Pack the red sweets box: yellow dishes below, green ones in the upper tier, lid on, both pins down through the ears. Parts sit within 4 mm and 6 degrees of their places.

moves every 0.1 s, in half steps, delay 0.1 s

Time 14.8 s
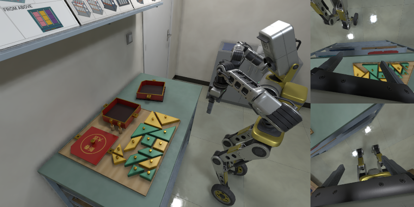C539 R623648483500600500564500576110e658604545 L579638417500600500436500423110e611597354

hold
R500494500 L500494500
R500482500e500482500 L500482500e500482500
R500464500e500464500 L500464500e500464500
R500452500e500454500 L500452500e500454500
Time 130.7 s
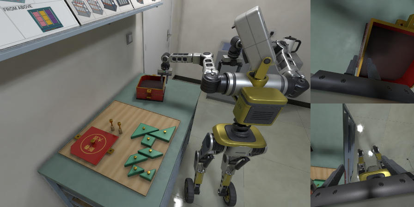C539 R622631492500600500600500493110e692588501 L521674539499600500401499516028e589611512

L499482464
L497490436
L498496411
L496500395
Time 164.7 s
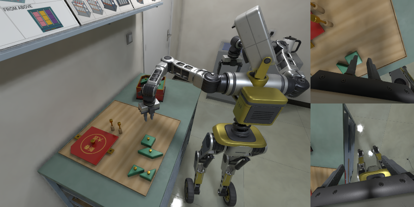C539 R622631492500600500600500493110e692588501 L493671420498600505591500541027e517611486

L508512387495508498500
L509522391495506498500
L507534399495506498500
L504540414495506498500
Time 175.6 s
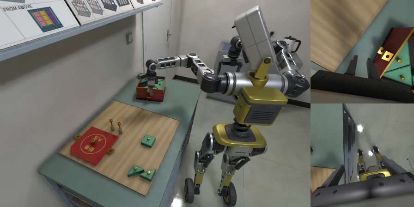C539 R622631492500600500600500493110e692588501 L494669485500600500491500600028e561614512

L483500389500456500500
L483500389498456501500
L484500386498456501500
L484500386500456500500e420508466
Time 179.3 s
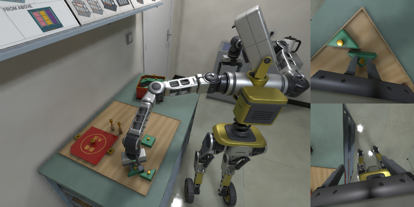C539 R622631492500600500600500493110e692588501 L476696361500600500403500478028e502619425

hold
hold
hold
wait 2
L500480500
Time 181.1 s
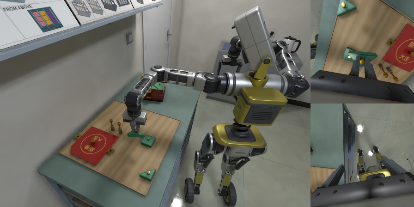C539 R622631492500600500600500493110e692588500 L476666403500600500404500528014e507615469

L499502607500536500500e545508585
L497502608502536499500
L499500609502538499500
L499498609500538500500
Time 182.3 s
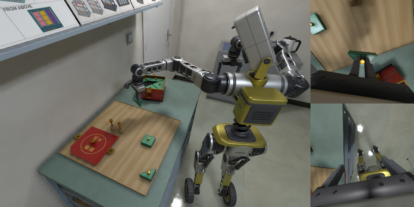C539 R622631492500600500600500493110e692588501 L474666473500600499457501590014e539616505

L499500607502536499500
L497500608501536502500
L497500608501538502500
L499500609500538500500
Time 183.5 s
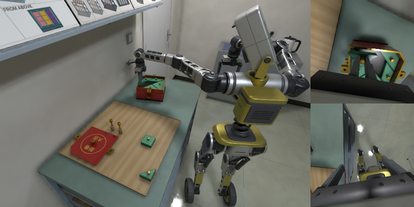C539 R622631492500600500600500493110e692588501 L474666534500600500528500596014e540614505

hold
hold
hold
L499506503500500504500
L501514506502500508500
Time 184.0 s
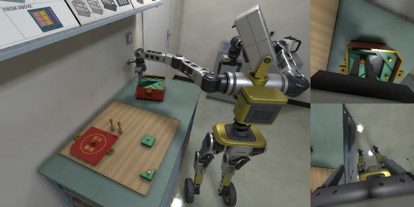C539 R622631492500600500600500493110e692588501 L474666534500600500528500596014e540614505

L503518505501500506500
L501520502
L500532500
L499544498
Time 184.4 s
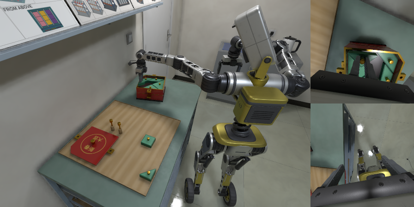C539 R622631492500600500600500493110e692588501 L474671535496600501528500596014e542617506

L498544496
L495534496
L495526496
L498520496
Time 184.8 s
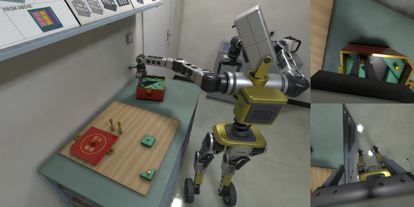C539 R622631492500600500600500493110e692588501 L473679535496600501528501596014e541621505

L499512498
hold
L500506500
hold
L498502501
hold
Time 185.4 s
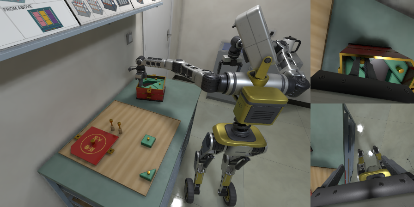C539 R622631492500600500600500493110e692588501 L473680534496600501528500596014e541622505

hold
hold
L500500500
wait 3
L500500500500500500510
L500500500500500500507
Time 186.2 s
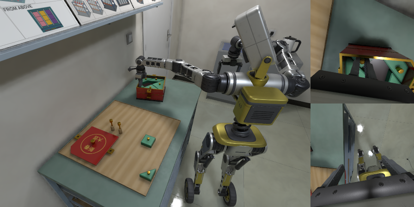C539 R622631492500600500600500493110e692588501 L473680534496600501528500596024e541621505

hold
L500492500
L502478499
L502464499
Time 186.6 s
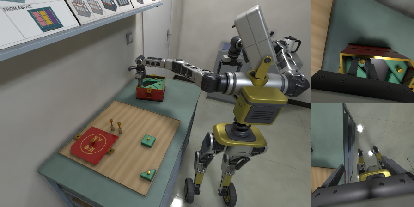C539 R622631492500600500600500493110e692588501 L473678534496600501528500596021e541620505

L502456499
L503460489
L505470470500500500503
L507482442
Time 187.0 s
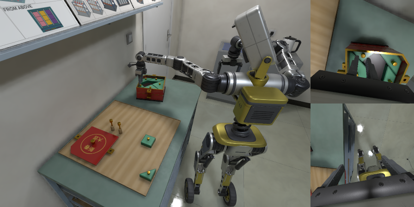C539 R622631492500600500600500493110e692588501 L474670531496600501528500596024e544616507

L511490415
L515496397499502498500
L517500389499502498504
L517502387
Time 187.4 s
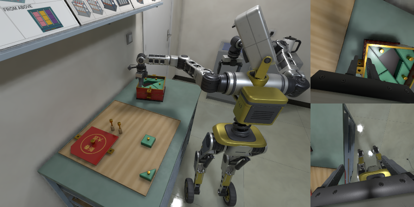C539 R622631492500600500600500493110e692588501 L477669511496600501529500596028e551616509

L517502387
L516500385498500496500
L516500385
L516500385e480510492
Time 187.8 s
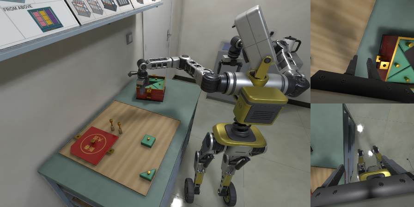C539 R622631492500600500600500493110e692588501 L480669487497600501529500596028e550616509

L517502387497502499500
L517500387
L517500387499500498500
L517500387499500498500
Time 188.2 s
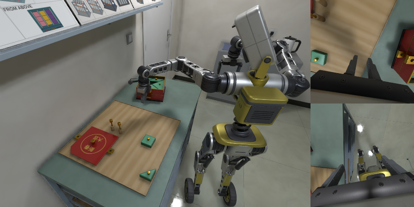C539 R622631492500600500600500493110e692588501 L484669463498600501530500596028e542618506

L515500388
L515502388
L517506387499500498500e433508452
L517512389
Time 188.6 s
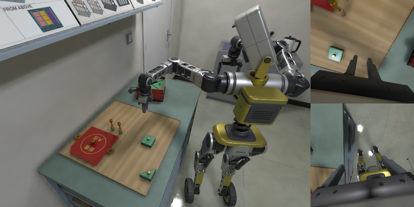C539 R622631492500600500600500493110e692588501 L487670438499600501530500595028e529618497

L516520390499502498500
L514532395
L514544404
L510544425
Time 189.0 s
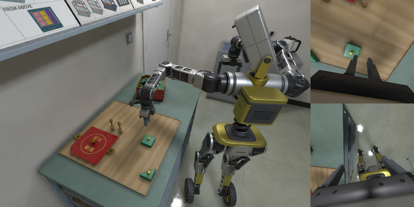C539 R622631492500600500600500493110e692588501 L490676416500600501531499595028e515618484

L508534451
L503520476
L500508491
L499502498
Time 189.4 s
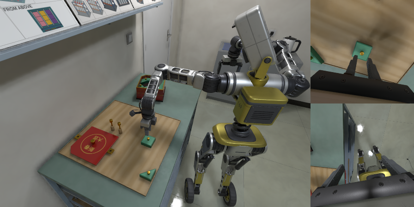C539 R622631492500600500600500493110e692588501 L491681409500600500531500595028e512618478

hold
hold
L501506502
L500518500
L502536499499498498500
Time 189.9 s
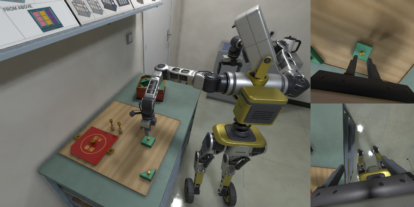C539 R622631492500600500600500493110e692588501 L491683409500600500531500595028e512618478

L502550499
L500552500
L498542501
L500530500
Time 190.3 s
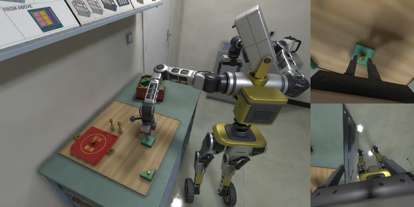C539 R622631492500600500600500493110e692588501 L491693409500600500530500595028e510619476

L500522500
L500514500
hold
hold
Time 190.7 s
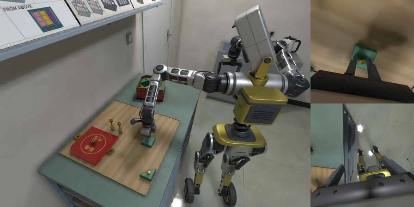C539 R622631492500600500600500493110e692588501 L492696409500600500530500595028e510619475

L500498500500500500472
Le503506505
L500500500
hold
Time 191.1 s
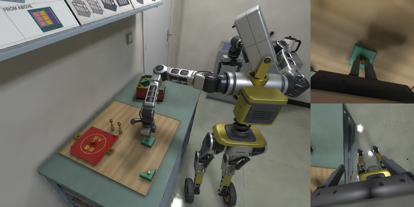C539 R622631492500600500600500493110e692588501 L492696409500600500530500595014e510620475

hold
hold
L500482500
L500462500
L500438504
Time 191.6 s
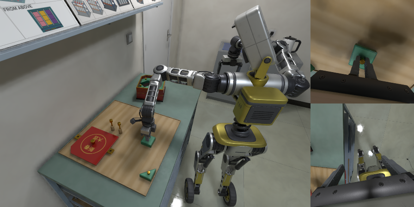C539 R622631492500600500600500493110e692588501 L491692409500600500530500595014e511619476

L500420513
L498420539500504500500
L497430567500508500500
L495442589500510500500
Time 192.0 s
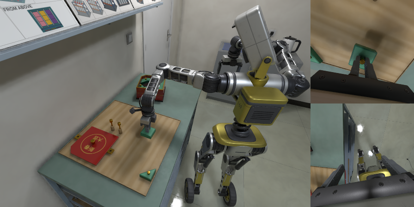C539 R622631492500600500600500493110e692588501 L491676417500600499532501595014e517618485

L495452596502510499500e560504565
L493462601502512499500
L492470604502512499500
L494480608500512500500
